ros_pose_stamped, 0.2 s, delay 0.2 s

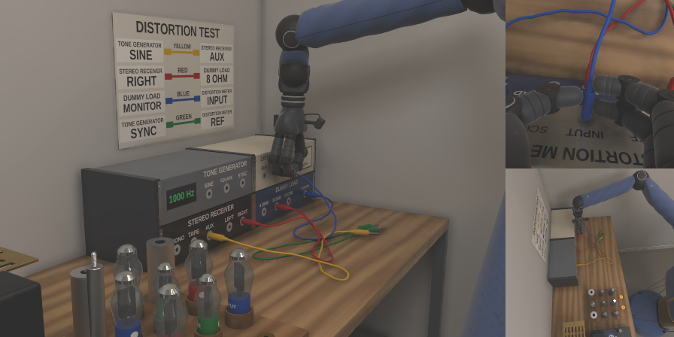R 895 -464 125, 4 1 -100, -28 96 0, 9, tips 0 -19 159, 15 12 161, -15 14 161. Base. Camera -6 528 403, 71 -68 -19, -69 -72 0
pose: {position: {x: 0.8951, y: -0.4639, z: 0.1246}, orientation: {x: -0.144, y: 0.989, z: 0.001, w: 0.018}}
gripper: {position: 0.0095}
thumb: {thumb_x: 0.0000, thumb_y: -0.0189, thumb_z: 0.1585}
index: {index_x: 0.0152, index_y: 0.0118, index_z: 0.1607}
middle: {middle_x: -0.0152, middle_y: 0.0143, middle_z: 0.1606}
base: {forward: 0.0000, left: 0.0000, turn_left: 0.000}

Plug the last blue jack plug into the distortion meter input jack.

pose: {position: {x: 0.8956, y: -0.4644, z: 0.1247}, orientation: {x: -0.143, y: 0.989, z: 0.001, w: 0.018}}
gripper: {position: 0.0001}
thumb: {thumb_x: 0.0000, thumb_y: -0.0078, thumb_z: 0.1537}
index: {index_x: 0.0152, index_y: 0.0048, index_z: 0.1565}
middle: {middle_x: -0.0152, middle_y: 0.0056, middle_z: 0.1567}
